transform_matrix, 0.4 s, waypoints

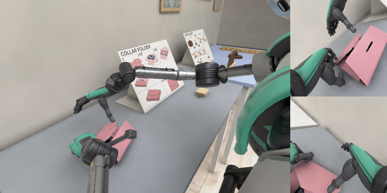R 623 107 906, 1 23 -97, 93 36 10, 96, tips 15 -29 113, 21 122 113, 4 123 115, -13 123 111, -29 118 91. L 535 201 840, 29 -16 -95, -91 25 -32, 30, tips 16 -16 107, 16 -78 108, 6 -43 74, -10 -40 66, -21 -39 60. Base. Camera 134 456 1289, 51 -73 -46, -81 -58 1
right matrix: -0.377 0.926 0.014 0.623 0.902 0.364 0.231 0.107 0.209 0.100 -0.973 0.906; gripper: 0.096; thumb: 0.015 -0.029 0.113; index: 0.021 0.122 0.113; middle: 0.004 0.123 0.115; ring: -0.013 0.123 0.111; little: -0.029 0.118 0.091
left matrix: -0.284 -0.915 0.287 0.535 -0.956 0.248 -0.158 0.201 0.073 -0.319 -0.945 0.840; gripper: 0.030; thumb: 0.016 -0.016 0.107; index: 0.016 -0.078 0.108; middle: 0.006 -0.043 0.074; ring: -0.010 -0.040 0.066; little: -0.021 -0.039 0.060
base: 0.000 0.000 0.000

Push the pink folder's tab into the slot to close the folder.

right matrix: -0.365 0.931 0.017 0.625 0.907 0.352 0.231 0.109 0.209 0.100 -0.973 0.893; thumb: 0.015 -0.029 0.112; index: 0.021 0.123 0.114; middle: 0.004 0.123 0.114; ring: -0.013 0.123 0.112; little: -0.029 0.119 0.091
left matrix: -0.284 -0.915 0.285 0.536 -0.956 0.248 -0.157 0.201 0.073 -0.317 -0.946 0.839; thumb: 0.017 -0.016 0.106; index: 0.016 -0.077 0.107; little: -0.021 -0.040 0.059
